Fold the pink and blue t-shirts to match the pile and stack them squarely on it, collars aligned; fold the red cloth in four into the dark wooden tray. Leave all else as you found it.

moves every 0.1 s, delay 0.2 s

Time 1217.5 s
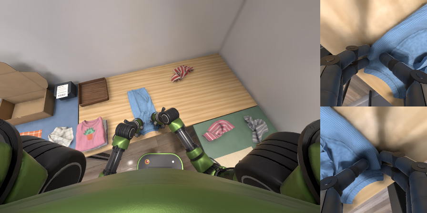C563 R495702317500600500592501461015t500484645i512517646m488516646e559654239 L464702306500600501545499589012t500517645i512488647m488487647e433646207 E500563

R499503500t500505500m500496500 L501503501t500501500i500506500m500505500
Rt500499500i500496500m500495500 Li500506500m500506500
Ri500496500m500495500 Lt500502500i500506499m500506499
Ri500496500m500495500 Lm500506500
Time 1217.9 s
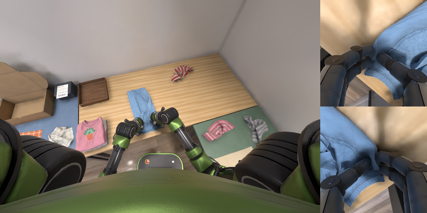C563 R494702318500600500592501461007t500488645i512513646m488512646e559655240 L465702307500600501545499589003t500513645i512493647m488492647e433646208 E500563

R501502499i500496501m500495500 Lt500495499i500505498m500505498
Ri500496501m500495500 Lt500484493i500513493m500513493
Ri500495500m500494500 Lt500474486i500521488m500520487
Ri500494500m500494500 Lt500473484i500522487m500521487
Ri500494499m500495499
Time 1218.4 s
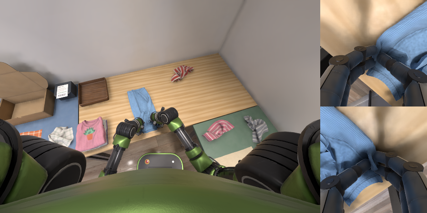C563 R494702318500600500592500461003t500487645i512508647m488506647e559655240 L465702307500600500545500589000t500512644i512498646m488498647e433646208 E500563

Rt500510496i500491496m500491495
Rt500521490i500483491m500483490 Lt500475486
Rt500529483i500477486m500476485
Ri500478487m500478487
Ri500479487m500478487
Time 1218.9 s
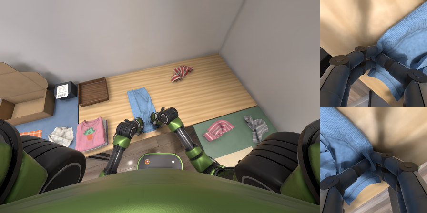C563 R494703318500600500592500461000t500489644i512502646m488501646e559655240 L465703307500600500545500589000t500510643i512499646m488499646e433646208 E500563

Rt500526485
R501498500 L500498500
R500493501 L499493501
R499485504 L498485503
R498477507500501500500 L498477506
R497473509 L497473508500501500500
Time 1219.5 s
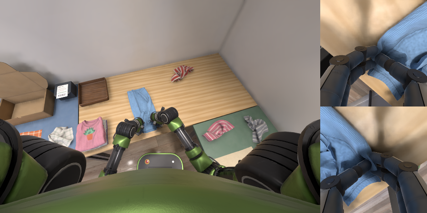C563 R495702318500600500592500462000t500489644i512501646m488501646e559655240 L465701307500600500545500589000t500510643i512499646m488499646e433646208 E500563

R496471511 L496472511
R495473513 L495473513
R494473515 L494474515
R494475518 L493475517
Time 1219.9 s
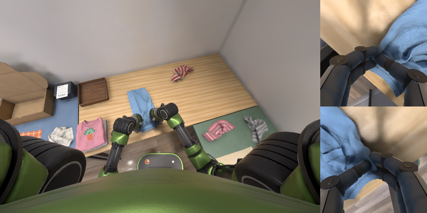C563 R494693321500600500592500461000t500489644i512501646m488501646e557655243 L464693310500600500545500589000t500510643i512499646m488499646e435647210 E500563

R493476520 L492476520
R493480519 L493479519
R493484516 L494483517
R495490511 L495489511
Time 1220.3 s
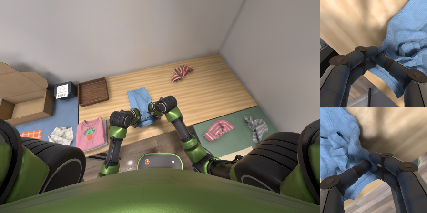C563 R491685327500600500592500461000t500489644i512501646m488501646e553655249 L461685315500600500546500589000t500510643i512499646m488499646e439650216 E500563

hold
R499497501
hold
R500499499
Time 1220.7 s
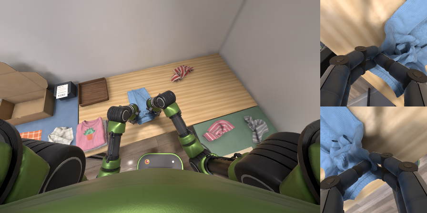C563 R490682330500600500592500461000t500489644i512501646m488501646e549654254 L460682319500600500546500589000t500510643i512499646m488499646e441652222 E500563

hold
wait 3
R499496504 L499496504
R496492509 L497492510
R493486518 L494487519
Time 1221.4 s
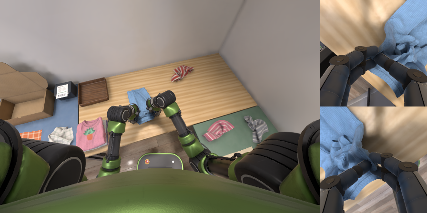C563 R490682330500600500592500461000t500489644i512501646m488501646e549654254 L460682319500600500546500589000t500510643i512499646m488499646e441652222 E500563

R490483525 L491484525500499500500
R489483530 L489484530
R488485532501499500500 L487486533
R487489533 L487489534
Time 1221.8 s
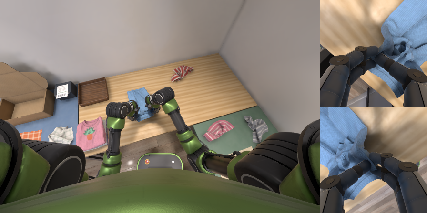C563 R488679335500600500592500461000t500489644i512501646m488501646e546653260 L458679324500600500545500589000t500510643i512499646m488499646e442653228 E500563

R487492534 L486491534
R486494535 L486494535
R487496536 L486496535
R486498535 L487499536
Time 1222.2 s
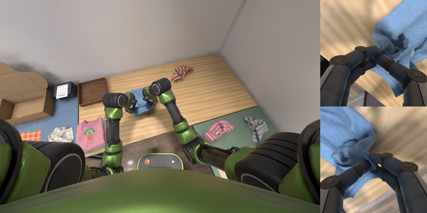C563 R484675346500600500592500462000t500490644i512501646m488501646e541651269 L454675335500600500545500589000t500510643i512499646m488499646e444655240 E500563

R487501535 L487501535
R487505535 L487505535
R487509534 L487509534
R488512533 L487512533
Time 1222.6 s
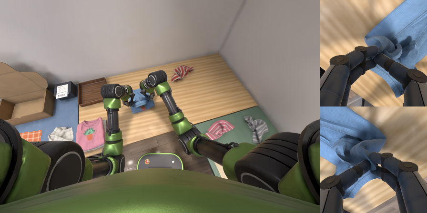C563 R479674357501600500592500462000t500490644i512501646m488501646e536647279 L450675346500600500545500589000t500510643i512499646m488499646e444655252 E500563

R488514532 L487514532
R488516532 L487517531
R488519531 L488519531
R489522529 L489522529
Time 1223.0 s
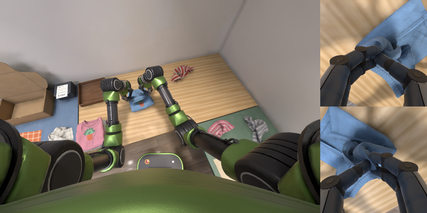C563 R475678368501600500592499462000t500490644i512501646m488501646e531642288 L445678357500600499545501589000t500510643i512499646m488499646e443653261 E500563

R490524527 L490524527
R491526524 L491526524
R492527522 L491527522
R494525517 L493525517
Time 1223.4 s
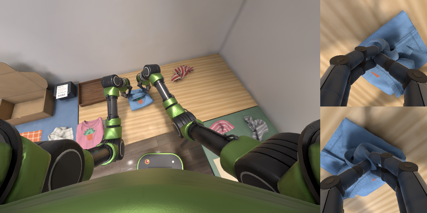C563 R471685378501600500592499462000t500490644i512501646m488501646e528636295 L441685367500600499545501589000t500510643i512499646m488499646e442652268 E500563

R496520512 L495520512
R498512506 L498513506
R499506502
L500501500
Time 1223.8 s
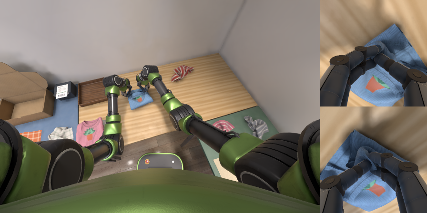C563 R468694384501600500592499462000t500490644i512501646m488501646e525630301 L439694373500600499545501589000t500509643i512499646m488499646e441650273 E500563

hold
hold
hold
hold
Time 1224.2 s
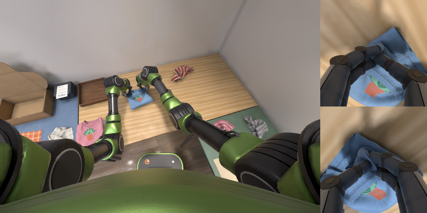C563 R468695385500600500592500462000t500490644i512501646m488501646e524629302 L438695374500600500545500589000t500509643i512499646m488499646e441650273 E500563

R502501499i500480488 L501501499t500477486
R502503499499501501500t500518490i500489492m500488492 L501503499t500484491i500512492m500511492
R501504500t500502498i500505498m500506498 L502504500501501499500t500499499i500495498m500494499
R500502501499501502500t500491502i500517501m500518501 L502503501501501498500t500510502i500484500m500483501
R498501501499500503500t500488502i500518501m500519501 L501501503501500497500t500513503i500481501m500482501
R498500502499500503500t500486503i500516502m500517502 L501500504501500497500t500514504i500483502m500484502
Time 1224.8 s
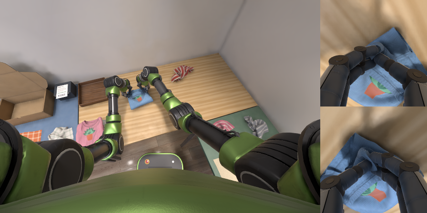C563 R468696385500600500592500461000t500490643i512504645m488502645e525629303 L438696375500600500545500589000t500509642i512497645m488497645e441650273 E500563

R497499502499500504500t500494501i500507501m500507501 L501499504501500496500t500506502i500492501m500493501
R497499503499500505500i500501500 L502499504502500495500i500498500
R497498503499500506500i500499500m500499500 L502499504503500495500t500499500i500501500
R497499504500500507500t500504499i500497499m500496499 L501499505504500495500m500501500
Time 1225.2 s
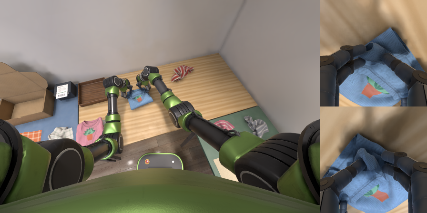C563 R467697386497600498592502461026t500478645i512521647m488521647e524628304 L438697376504600501545497589025t500522646i512479646m488479647e440650274 E500563

R496499505500500507500t500508497i500494498m500494498 L500499507505500495500
R495499507501500507500m500494498 L499499509505500496500
R494498510502500507500t500504499i500496499 L499498512506500497500
R493498512504500506500t500500501i500500501m500499500 L498498515507500498500
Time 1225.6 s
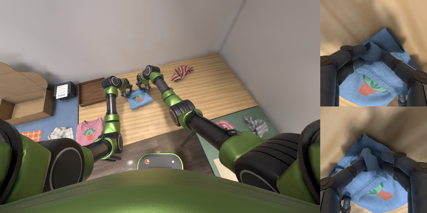C563 R465697388490599498592508461020t500481644i512519646m488518646e525627305 L439697378509599505545492589024t500521646i512480646m488480647e440650274 E500563

R493498515505500505500t500498502m500501501 L497499516507500498500
R493499516505500505500 L496499517507500499500
R494498517506500505500 L495498518508500500500
R494497516507500504500 L495497518508500502500
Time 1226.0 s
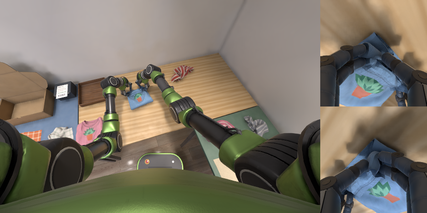C563 R463696392483599501591516461015t500484644i512516646m488516645e525624308 L438697382512599511545484588024t500521646i512480646m488480647e439650275 E500563

R496495515509500504500 L494496516509500503500
R498493513509500503500t500499500 L493493513509500504500
R502487511507500501500 L492487508506500504500
R506480509505500497500 L491480504502499505500
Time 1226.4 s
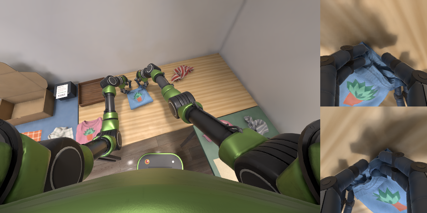C563 R461696398479597508590523463016t500483645i512516646m488516646e524620312 L436696389511597520545477586024t500521646i512480646m488480647e438649277 E500563

R513474503502501494500t500496501i500504501m500504501 L489474494497499506500
R519472497500501492500 L488472487495499506500
R517478494499502493500 L491479486495499504500
R512487495t500499500 L495487490
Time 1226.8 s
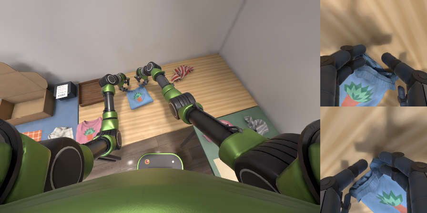C563 R461691401480597514590524464018t500482645i512517646m488517646e524621311 L433691391506597524546476586024t500521646i512480646m488480647e438649277 E500563

hold
hold
hold
hold
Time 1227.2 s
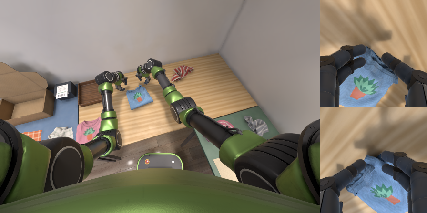C563 R466686400486598513591518463024t500479646i512520647m488520647e526625308 L430686387503598520546481587024t500521646i512480646m488480647e438649277 E500563

R502498499 L502499499
R504498499 L504499500 B500500502
R507499500 L507499501500501501500 B500500505
R511499500500501500500 L511499503500502501500 B500500508
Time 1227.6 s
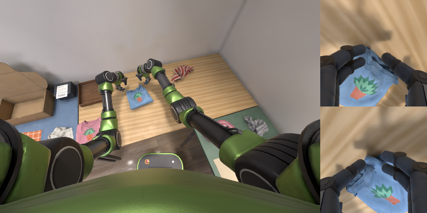C563 R466686400486598513591518462024t500479646i512520647m488520647e526625308 L430686387503598519546482587024t500521646i512480646m488480647e438649277 E500563

R515499501500502500500 L514499504500503500500 B500500510
R519499501500503500500 L517499506500503500500 B500500512
R522499502500504500500 L520499507500503500500 B501500514
R525499502500504500500 L524498507500504500500 B501500516
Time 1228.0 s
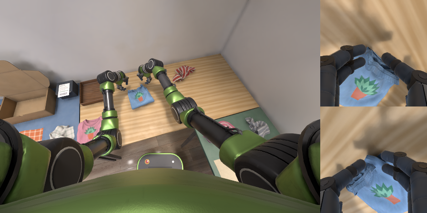C563 R469686401486598513591518462024t500479646i512520647m488520647e527626307 L433686388503598519547482586024t500521646i512480646m488480647e438649278 E500563

R528499502500505500500 L527499508500505500500 B500500518
R531499502500505500500 L529499508500505500500 B500500520
R533498501500505500500 L532499508501505500500 B501500521
R536499501500506500500 L534498508501505500500 B501500523
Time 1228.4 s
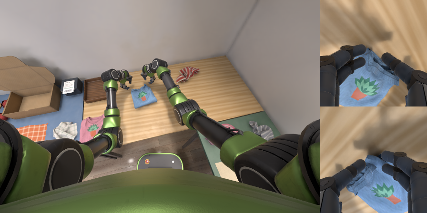C563 R476686402487598514589518458024t500479646i512520647m488520647e531628306 L440686391503598519551482584024t500521646i512480646m488480647e440648280 E500563

R538499502500506500500 L536499509500506500500 B500500524
R539500500500506500500 L537499509500506500500 B500500525
R539499500500506500500 L537499508500507500500 B501500524
R540499499500506500500 L538499507500507500500 B501500525
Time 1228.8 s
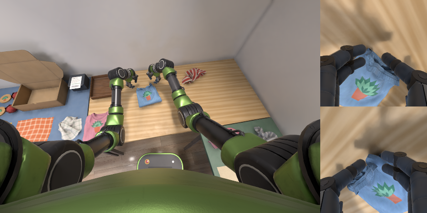C563 R487686403488598514586518452024t500479646i512520647m488520647e536632303 L450686394504598519556482581024t500521646i512480646m488480647e442647283 E500563

R540499499500507500500 L538499507500507499500 B500500525
R540500498500507500500 L538500506500506499500 B500500525
R538499496500506500500 L538498505501506499500 B501500524
R537499496500506500500 L537498504501506500500 B501500523
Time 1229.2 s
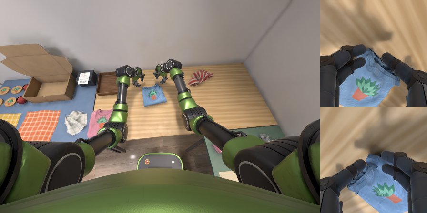C563 R499686403488598515583518446024t500479646i512520647m488520647e541636300 L462686397506598518562482577024t500521646i512480646m488480647e445645287 E500563

R535499496500506500500 L535499504500506500500 B500500522
R533500496500506500500 L533499503500505500500 B500500521
R531499495500505500500 L530499502500505500500 B501500520
R528499495500504500500 L528499501500505500500 B501500518
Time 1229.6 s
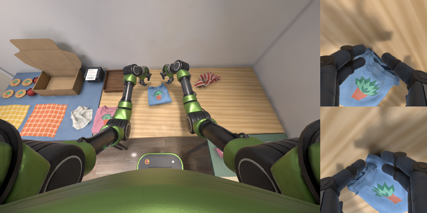C563 R511686402489598516579518441024t500479646i512520647m488520647e546639297 L474686399507598518566482572024t500521646i512480646m488480647e449643290 E500563

R526499496500504500500 L525499502500504500500 B500500515
R522499496 L522499501500504500500 B500500513
R519499496500503499500 L518499500 B500500511
R515499496 L515499499 B500500509
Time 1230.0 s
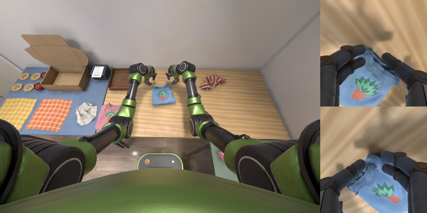C563 R521686401490598517575518437024t500479646i512520647m488520647e549641294 L483686400508598517570482569024t500521646i512480646m488480647e452641292 E500563

R511500497500502500500 L511499499500502500500 B500500506
R507499498 L507499499 B500500504
R504499498500501500500
R502499499
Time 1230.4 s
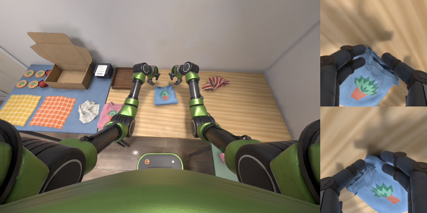C563 R526686400491598517574518435024t500479646i512520647m488520647e551642293 L488686400508598517572482567024t500521646i512480646m488480647e454640294 E500563

hold
hold
L500499499
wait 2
R499499499500497498500t500497500i500503500m500503500 L499498497500503501500
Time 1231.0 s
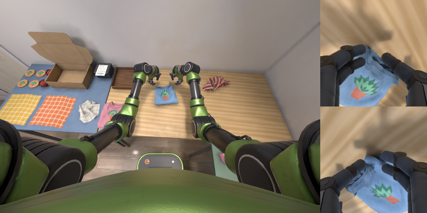C563 R527686400491598517573518434024t500479646i512520647m488520647e551642293 L489686400508598517573482566024t500521646i512480646m488480647e454640294 E500563

R498499500500494497500 L499498494500506501500
R497500501500489494500 L498497491500511502500
R496500501500486492500 L497498488500514502500
R496501501500484490500 L497498486500517503500
R496501501499483490500 L498498485500518503500
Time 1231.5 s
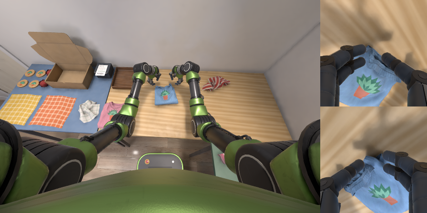C563 R527686401493598516577516438029t500476646i512523647m488523647e551641294 L489686399508598516576483562024t500521646i512480646m488480647e454640294 E500563

R496502501499482490500 L499498485500519504500
R496502501499482490500 L500498484500518504500
R496502501499482490500 L502500484500517503500
R496503500499482490500 L503501483499514502500
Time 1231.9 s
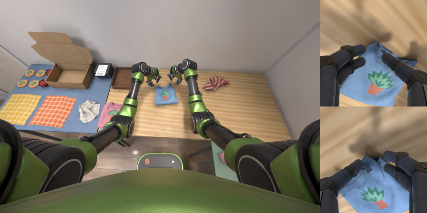C563 R526687401501599515588506453030t500476646i512523647m488523647e549638298 L488685395508599515587486547024t500521646i512480646m488480647e453641293 E500563

R496503500498482491500 L503503483499512502500
R496505500497482491500 L503504483499511502500
R496505500497482492500 L504507483499510501500
R496506500497482492500 L504508483498510501500
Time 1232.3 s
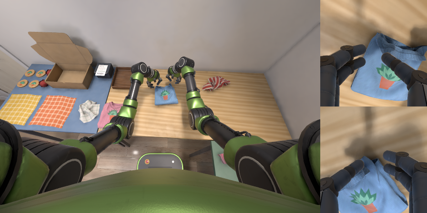C563 R525688402509598515596496472030t500476646i512523647m488523647e547635302 L489686390507599514594489531024t500521646i512480646m488480647e453642292 E500563

R497505500497485493500 L503509485498508501500
R498505499498488494500 L502507487499506501500
R499502499498493496500 L502504491499504500500
R499501498499496498500
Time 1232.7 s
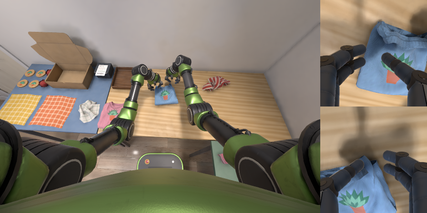C563 R524690402515598514599486492030t500476646i512523647m488523647e545632307 L490688385507599511597491521024t500521646i512480646m488480647e453643290 E500563

L501499498500501500500
hold
hold
hold
